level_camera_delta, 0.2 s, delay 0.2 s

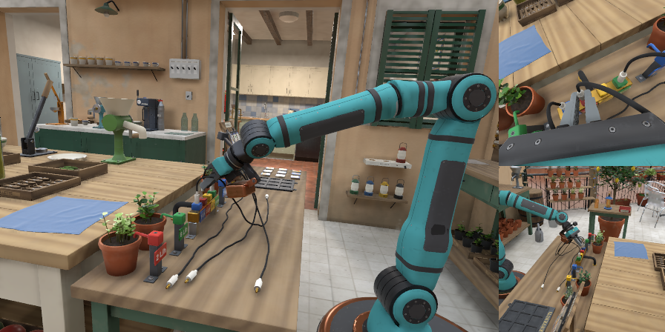R -117 244 870, -64 69 32, 46 1 89, 12. Camera 382, 1 20 98, 100 -6 0

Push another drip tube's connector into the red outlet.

R498501501501499500488
